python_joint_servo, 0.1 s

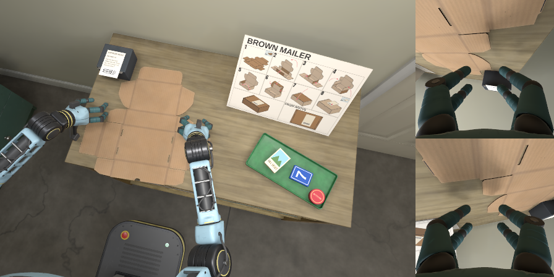R joints 31 25 -31 79 34 -55 -67, 647 -193 902, 61 22 -76, -7 97 22, 46, tips 19 -31 131, 19 31 131, -19 31 131, -19 -31 131. L joints 31 31 -39 87 32 -52 -62, 631 171 916, 64 -23 -73, 16 97 -17, 46, tips 19 32 131, 19 -31 131, -19 -31 131, -19 31 131. Torso joints 784. Base. Camera 342 -309 1840, 27 6 -96, 21 -98 0
right.servo_j([0.543, 0.444, -0.549, 1.371, 0.587, -0.959, -1.165])
right.gripper.move(0.046)
right.move_thumb(0.019, -0.031, 0.131)
right.move_index(0.019, 0.031, 0.131)
right.move_middle(-0.019, 0.031, 0.131)
right.move_ring(-0.019, -0.031, 0.131)
left.servo_j([0.538, 0.536, -0.675, 1.515, 0.564, -0.913, -1.089])
left.gripper.move(0.046)
left.move_thumb(0.019, 0.032, 0.131)
left.move_index(0.019, -0.031, 0.131)
left.move_middle(-0.019, -0.031, 0.131)
left.move_ring(-0.019, 0.031, 0.131)
torso.move(0.784)
base.move(0.000, 0.000, 0.000)

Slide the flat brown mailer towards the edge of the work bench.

right.servo_j([0.543, 0.443, -0.549, 1.368, 0.587, -0.957, -1.166])
right.move_thumb(0.019, -0.031, 0.130)
left.servo_j([0.512, 0.522, -0.637, 1.504, 0.581, -0.967, -1.041])
left.gripper.move(0.047)
left.move_thumb(0.019, 0.031, 0.130)
left.move_index(0.019, -0.032, 0.131)
left.move_middle(-0.019, -0.032, 0.131)
left.move_ring(-0.019, 0.032, 0.131)
torso.move(0.785)
